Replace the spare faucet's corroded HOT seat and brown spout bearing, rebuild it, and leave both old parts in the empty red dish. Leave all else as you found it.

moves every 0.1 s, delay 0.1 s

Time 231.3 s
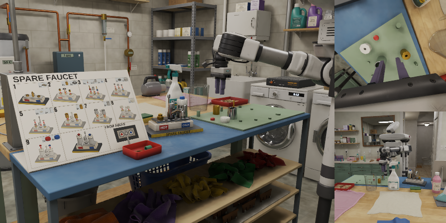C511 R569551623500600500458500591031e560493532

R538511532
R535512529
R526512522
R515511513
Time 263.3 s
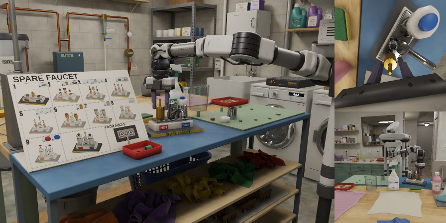C511 R494558557500600500597500474043e563494498

R500500499499457500500
R500500500500470500460
R500499500500485500460
R500500499500495500460
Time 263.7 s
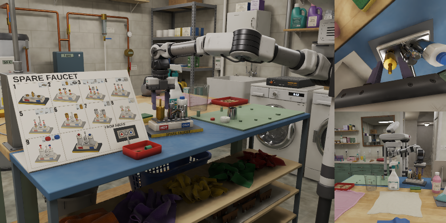C511 R494558557500600500593500538043e563492498

R500500500500499500464
R500500500500503500500
R500500500500518500500
R500500500500535500500
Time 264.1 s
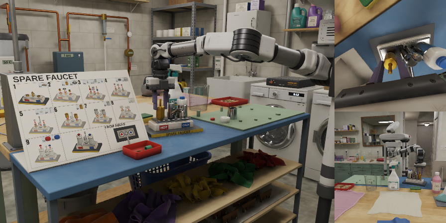C511 R494558556500600500591500540035e563492498

R500500500500547500500
R500500500500553499500
R500500500500555499500
R500500500500556500500
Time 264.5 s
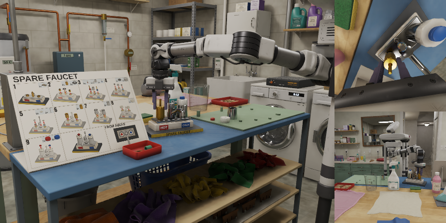C511 R494558556500600500597500477035e563494498

R500500500500556499500
R500500500500556499500
R500500500500556500500
R500500500500556500500
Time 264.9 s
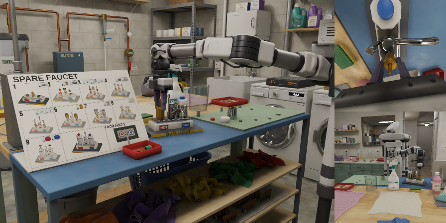C511 R494558556500600500548500412035e563497497

R500500500500556499500
R500500500500556499500
R500500500500556500500
R500500500500556500500
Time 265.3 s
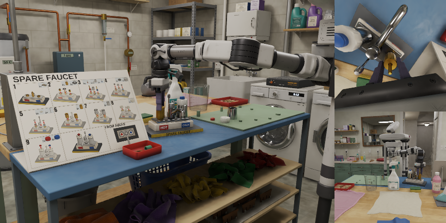C511 R494558556500600500466500406035e562499497

R500500501500556500500
R500500501500556500500
R500500501500557499500
R500500500500557499500
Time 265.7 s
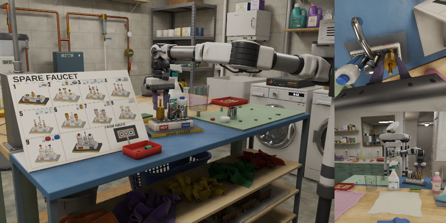C511 R494558556500600500407500463035e562501496

R500500501501556499500
R500500501501556499500
R500500501500556499500
R500500501500556499500
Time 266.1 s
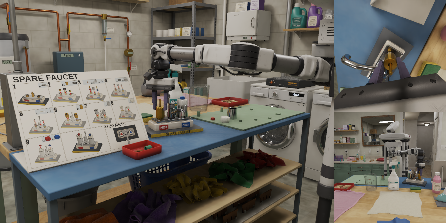C511 R494558556500600500411500545035e562502496

R500500500500556499500
R500500500500556499500
R500500500500556500500
R500500501500554500500
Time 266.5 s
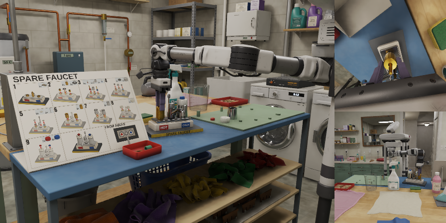C511 R494558556500600500475500597035e562504496

R500500500500543500500
R500500500500530500500
R500500500500516500500
hold
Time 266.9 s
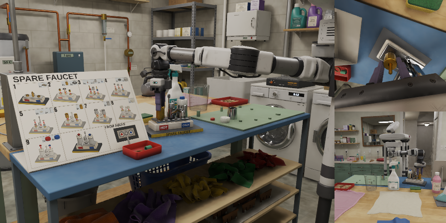C511 R494558556500600500538500592035e562505496

hold
R500500500500500500510
R500500500500500500508
hold
hold
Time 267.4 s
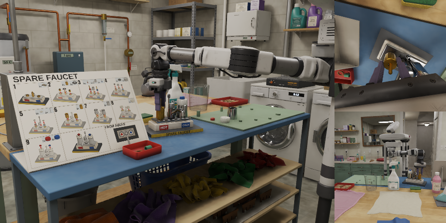C511 R494558556500600500542500591036e562505496

R500500500500497500500
R500500500500484500500
R500500500500468500500
R500499500500456500500
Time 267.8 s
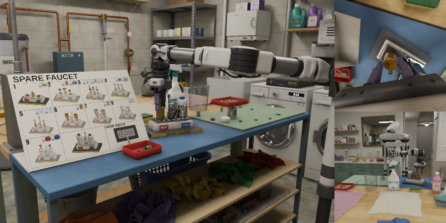C511 R494558556500600500533500594043e562504496

R500499500500450500500
R500500500500448500500
R500501500500448500500
R500500500500447500500
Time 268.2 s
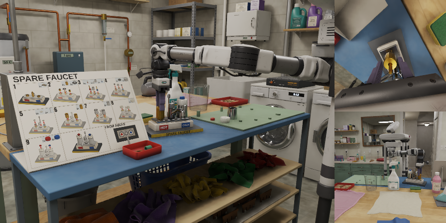C511 R494558556500600500463500593043e562503496

R500500500500447500500
R500500500500448500500
R500500500500448500500
R500500500500447500500e500500500
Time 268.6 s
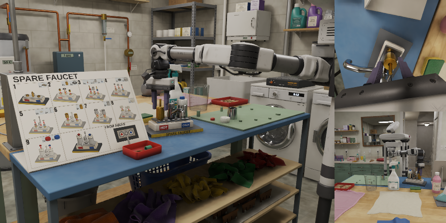C511 R494558556500600500408500539043e562502496

R500500500500447500500
R500500500500447500500
R500500500500447500500
R500500500500448500500
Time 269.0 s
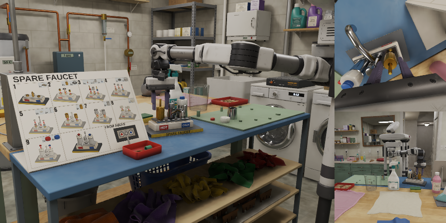C511 R494558556500600500408500461043e562501496

R500500500500450500500
R500500500499459500500
R500500500499472500460
R500500500500486500460
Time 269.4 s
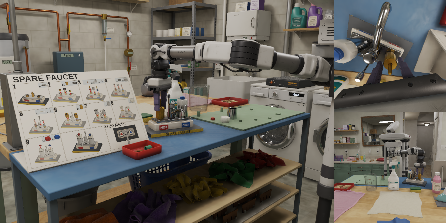C511 R494558556500600500457500410043e562499497

R500500500500495500460
hold
R500500500500500500461
hold
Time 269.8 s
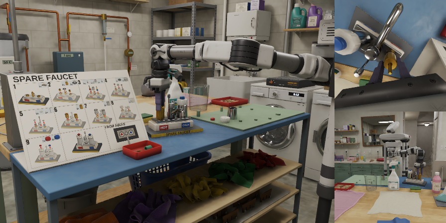C511 R494558556500600500469500405035e562499497

R500500500500503500500
R500500500500519500500
R500500500500536500500
R500500500501548500500
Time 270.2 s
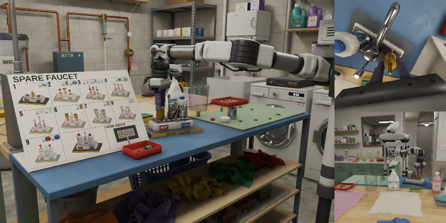C511 R494558556500600500458500409035e562499497

R500500500501554500500
R500500500500557500500
R500500500500558500500
R500500500500558499500
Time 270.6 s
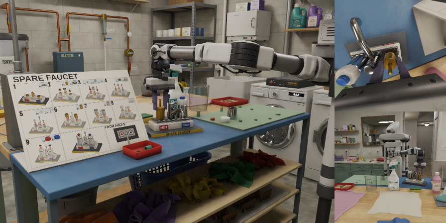C511 R494558556500600500406500465035e562501496

R500500500500557499500
R500500500500551499500
R500500500500544499500
R500500500500538499500
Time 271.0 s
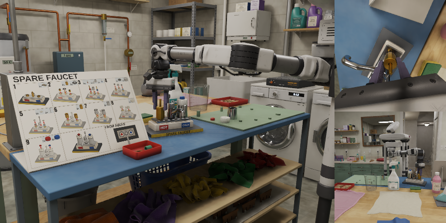C511 R494558557500600500411500546035e562502496

R500500500500534500500
R500500500500531500500
R500500500500527500500
R500500500500517500500
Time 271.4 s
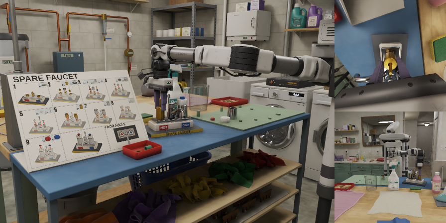C511 R494558556500600500445500584035e562503496

hold
hold
R500500500500501500511
hold
hold
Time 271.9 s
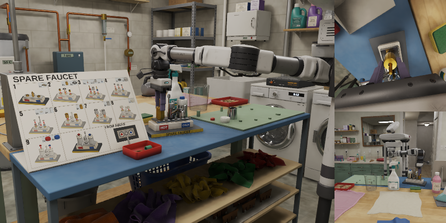C511 R494558556500600500458500591035e562504496

hold
hold
hold
R500499500
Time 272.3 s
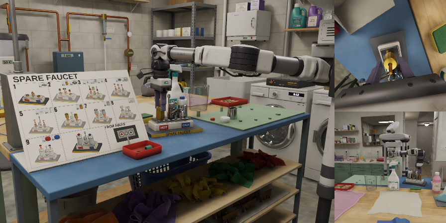C511 R494558556500600500458500591046e562504496

R500492500
R501483501500500500514
R505470503
R510460506
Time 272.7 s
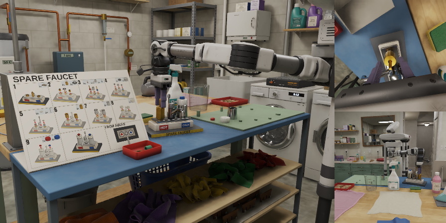C511 R494553557500600500458500591046e562502496

R519462512
R528472518
R537490523
R542506527
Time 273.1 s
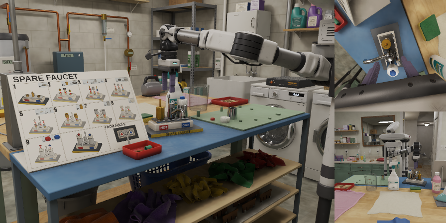C511 R504539563499600500458499591060e564494496

R545513528
R545514529
R545513529
R546513529
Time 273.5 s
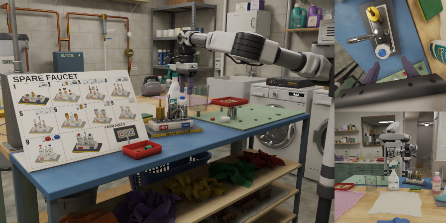C511 R523544575499600500458500591060e564494494

R546513529
R545514529
R545514529
R545513529
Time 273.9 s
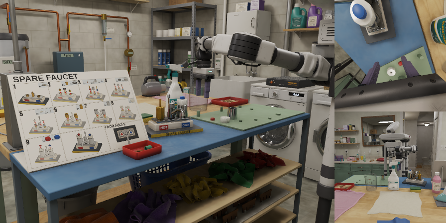C511 R543550588500600500458500591060e563494498

R545513529
R545513529
R545513529500500500500
R544513528
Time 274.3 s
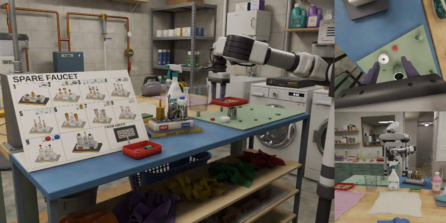C511 R563555601500600500458500591060e560495508

R542513527e496507533
R537514524
R524514515
R512511507
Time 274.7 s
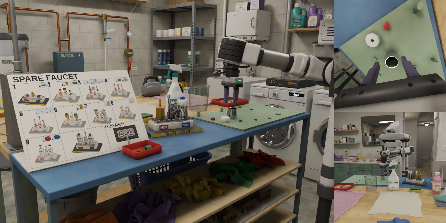C511 R580562612500600500458500591060e559497523

R505506503
R501502501
hold
hold
R499507500
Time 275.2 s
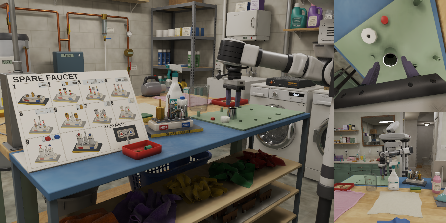C511 R582564613500600500458500591060e558498525

R499514500
R499517500
R500516500
R500510500
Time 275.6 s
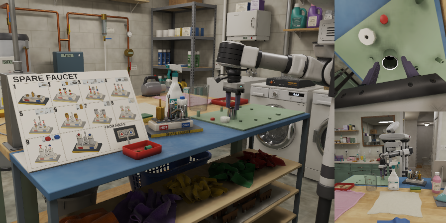C511 R582569613500600500458500591060e558501526

hold
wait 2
R500500500500500500482
hold
hold
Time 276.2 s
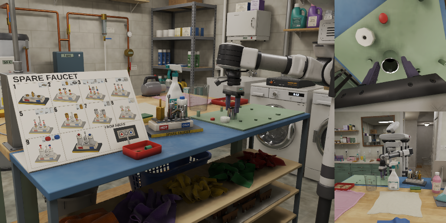C511 R582571613500600500458500591060e558502526

hold
hold
hold
R500497500
R500490500
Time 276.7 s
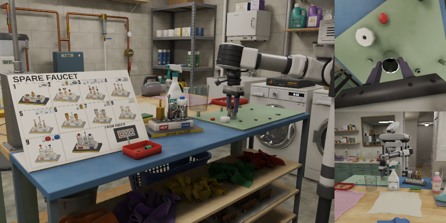C511 R582571613500600500458500591045e558502526

R494482496
R484476490
R473474482
R465476477
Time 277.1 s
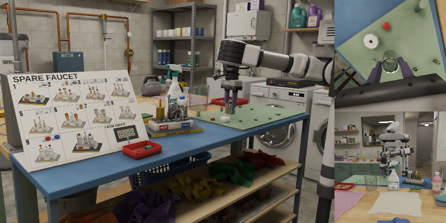C511 R577563610500600500458500591045e558499522

R461478475
R459479474
R459479474
R459479473
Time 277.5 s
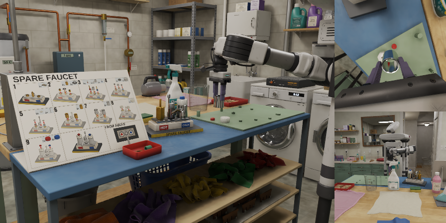C511 R560553599500600500458500591045e560495509

R459479474
R459479474
R459479474
R459479474
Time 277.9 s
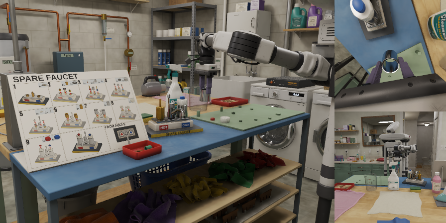C511 R542544587500600501458499591045e563493500

R459479474
R459480473
R458483473
R457487473
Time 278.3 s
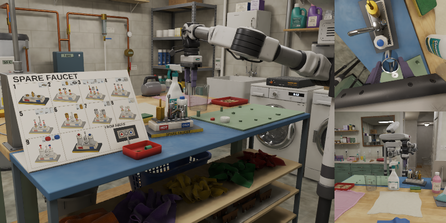C511 R524535576500600500458500591045e565491495

R456492472
R455495472
R457499473
R461504476
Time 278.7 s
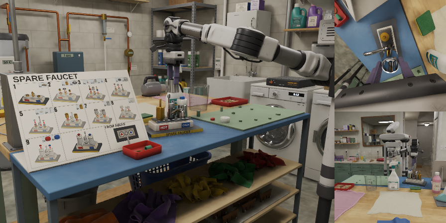C511 R504532563500600501458500591045e564491496

R471508481
R483510490
R493508496
R498504499
